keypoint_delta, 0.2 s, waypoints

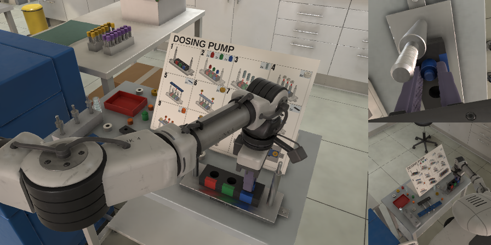R 147 519 454, 0 100 -2, -47 -2 -88, 21. Base. Camera 579, -1 61 79, 100 1 0

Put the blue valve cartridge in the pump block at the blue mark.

R500503500496500493504500507
